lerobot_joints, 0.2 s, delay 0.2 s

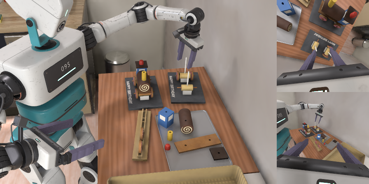R joints 28 50 15 112 -61 92 -35, 400 -222 319, 21 91 -35, 98 -21 4, 128. L joints 110 66 -99 82 -90 112 -100, 433 498 187, -16 15 -98, -90 39 21, 61. Torso joints 372. Base. Camera 846 -671 929, -40 69 -60, 87 49 -2
{"right_j1.pos": 28.4, "right_j2.pos": 49.9, "right_j3.pos": 15.3, "right_j4.pos": 112.2, "right_j5.pos": -60.8, "right_j6.pos": 92.0, "right_j7.pos": -34.9, "right_grip.pos": 100, "left_j1.pos": 109.8, "left_j2.pos": 66.3, "left_j3.pos": -98.7, "left_j4.pos": 81.6, "left_j5.pos": -90.0, "left_j6.pos": 111.6, "left_j7.pos": -100.3, "left_grip.pos": 47, "t1.pos": 372.3, "forward.pos": 0.0, "left.pos": 0.0, "turn_left.pos": 0.0}

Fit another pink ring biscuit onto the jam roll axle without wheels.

{"right_j1.pos": 28.6, "right_j2.pos": 49.9, "right_j3.pos": 15.2, "right_j4.pos": 112.2, "right_j5.pos": -60.8, "right_j6.pos": 92.0, "right_j7.pos": -34.8, "right_grip.pos": 100, "left_j1.pos": 110.8, "left_j2.pos": 66.7, "left_j3.pos": -100.3, "left_j4.pos": 88.8, "left_j5.pos": -83.7, "left_j6.pos": 107.8, "left_j7.pos": -74.9, "left_grip.pos": 47, "t1.pos": 371.5, "forward.pos": 0.0, "left.pos": 0.0, "turn_left.pos": 0.0}
